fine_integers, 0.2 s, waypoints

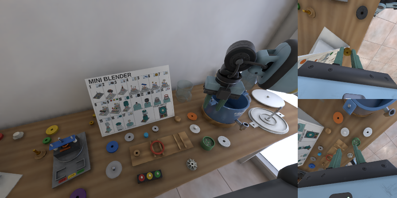R 462 -337 215, 1 1 -100, -50 -87 -1, 38. L 303 467 190, -1 0 -100, -99 -17 1, 23. Base. Head -12 43. Camera 200 -18 560, 71 -16 -69, -21 -98 0
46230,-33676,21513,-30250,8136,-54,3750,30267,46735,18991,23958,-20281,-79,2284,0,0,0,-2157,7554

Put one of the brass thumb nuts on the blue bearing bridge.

46271,-33624,21506,-30260,8138,-48,3750,30278,46795,18947,23954,-20277,-71,1657,1031,-3098,-154,-2155,7554
